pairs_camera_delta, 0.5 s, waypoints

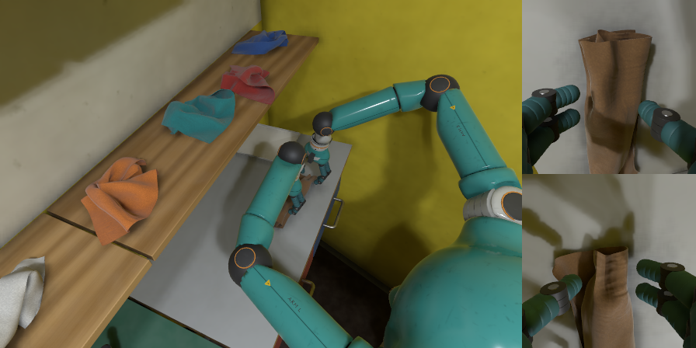R 175 2 1096, -6 63 77, 80 49 -34, 47, tips 0 -32 146, 12 31 147, -12 31 147. L 73 91 986, -2 59 80, -81 -49 33, 50, tips 0 34 145, 12 -33 147, -12 -33 147. Base. Camera 1659, -7 -70 -71

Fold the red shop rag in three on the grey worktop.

R: position x=-15 y=-43 z=-28 rotation rx=-1.9 ry=+1.5 rz=-1.9 grip=+1 thumb thumb_x=+0 thumb_y=-1 thumb_z=+0 index index_x=+0 index_y=+0 index_z=+0 middle middle_x=+0 middle_y=+0 middle_z=+0 | L: position x=-30 y=+1 z=-54 rotation rx=+2.2 ry=+1.4 rz=-1.0 grip=+1 thumb thumb_x=+0 thumb_y=+0 thumb_z=+0 index index_x=+0 index_y=+0 index_z=+0 middle middle_x=+0 middle_y=+0 middle_z=+0
